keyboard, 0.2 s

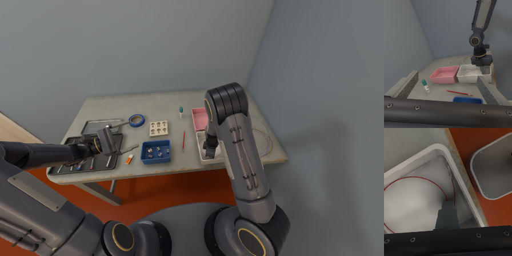R 110 741 405, 4 100 -2, -26 -1 -97, 0. L -271 503 384, 86 7 50, 44 38 -81, 110. Base. Camera 1592, 0 77 64, 100 0 0

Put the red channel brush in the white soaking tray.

R> a8 f5 s4 i1 e9
